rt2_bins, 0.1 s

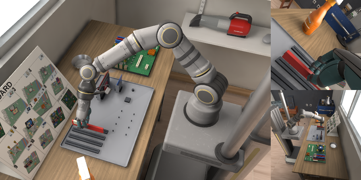R 487 222 70, 1 0 -100, 1 100 0, 3, tips 13 31 104, 21 46 105, 5 47 105. Base. Camera 153 697 926, 18 -63 -76, -95 -31 3

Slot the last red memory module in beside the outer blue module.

0 128 112 141 128 128 106 255 128 128 128 128 128 128 128 128 128 128 128 128
